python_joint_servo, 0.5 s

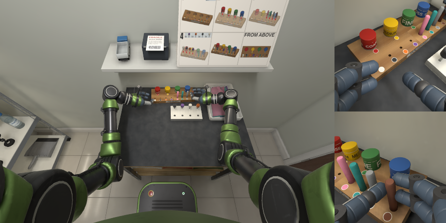R joints 15 24 66 72 -97 13, 704 -172 78, 71 59 -40, 64 -77 1, 7, tips 0 -12 146, 12 12 146, -12 12 146. L joints 7 14 94 64 -104 40, 629 109 116, 59 -53 -62, -67 -74 0, 29, tips 0 24 145, 12 -22 147, -12 -23 147. Torso joints 595. Base. Head 0 57. Camera 104 0 787, 54 0 -84, 0 -100 0
right.servo_j([0.261, 0.411, 1.155, 1.253, -1.687, 0.222])
right.gripper.move(0.007)
right.move_thumb(0.000, -0.012, 0.146)
right.move_index(0.012, 0.012, 0.146)
right.move_middle(-0.012, 0.012, 0.146)
left.servo_j([0.125, 0.249, 1.644, 1.125, -1.808, 0.705])
left.gripper.move(0.029)
left.move_thumb(0.000, 0.024, 0.145)
left.move_index(0.012, -0.022, 0.147)
left.move_middle(-0.012, -0.023, 0.147)
torso.move(0.595)
base.move(0.000, 0.000, 0.000)
head.move(-0.001, 1.000)

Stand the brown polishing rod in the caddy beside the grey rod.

right.servo_j([0.262, 0.413, 1.146, 1.252, -1.686, 0.215])
right.gripper.move(0.000)
right.move_thumb(0.000, -0.008, 0.145)
right.move_index(0.012, 0.009, 0.145)
right.move_middle(-0.012, 0.009, 0.145)
left.gripper.move(0.030)
left.move_index(0.012, -0.023, 0.147)
